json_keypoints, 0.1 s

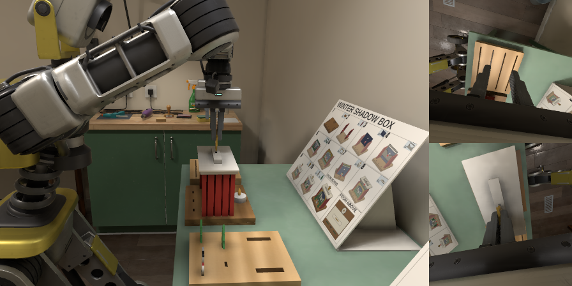R 380 41 200, 0 0 -100, -100 7 0, 4. L 414 336 190, 0 0 -100, 100 -6 0, 34. Base. Camera 260 -723 409, 14 95 -29, 99 -14 2
{"right": {"points": [379.8, 41.0, 319.5, 391.4, 40.1, 199.5, 367.9, 41.8, 199.5]}, "left": {"points": [414.3, 335.5, 309.6, 441.2, 334.0, 189.6, 387.3, 337.5, 189.7]}, "base": [0.0, 0.0, 0.000]}

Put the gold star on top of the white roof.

{"right": {"points": [379.7, 41.0, 316.5, 389.7, 40.2, 196.5, 369.6, 41.6, 196.5]}, "left": {"points": [414.6, 335.2, 309.4, 441.5, 333.8, 189.4, 387.6, 337.2, 189.4]}}
